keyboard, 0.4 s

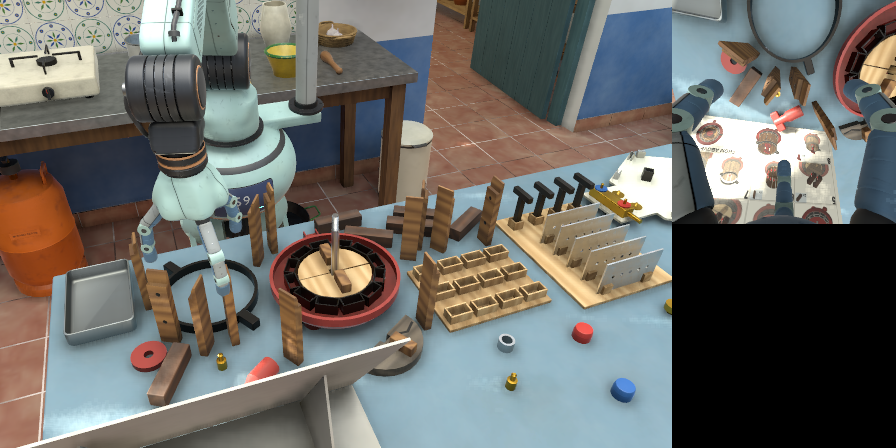R -184 483 586, 1 100 6, 100 -1 1, 130, tips 0 -74 146, 63 36 147, -63 37 147. Base. Camera 687, 0 59 81, 100 -1 0

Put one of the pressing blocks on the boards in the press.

> a85 f28 s46 k3 e8 l2 x1
